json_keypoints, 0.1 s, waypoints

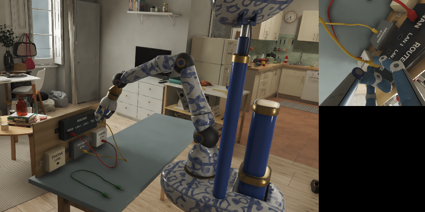R 619 19 228, 42 0 -91, 91 1 42, 20, tips 0 28 102, 13 4 148, -12 4 147. Base. Camera -215 1099 710, 41 -87 -27, -89 -44 8
{"arm": {"points": [568.6, 18.5, 337.0, 601.3, 18.8, 219.9, 637.6, 19.2, 236.9], "thumb": [0.0, 28.4, 102.1], "index": [12.5, 3.9, 147.6], "middle": [-12.0, 3.9, 147.1]}, "base": [0.0, 0.0, 0.000]}

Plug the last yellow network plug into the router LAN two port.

{"arm": {"points": [577.6, 22.9, 327.0, 616.6, 23.3, 212.8, 640.3, 23.6, 223.9], "thumb": [0.0, 28.3, 101.9], "index": [-3.5, 1.4, 140.1], "middle": [4.3, 1.4, 139.1]}, "base": [0.0, -0.4, 0.000]}
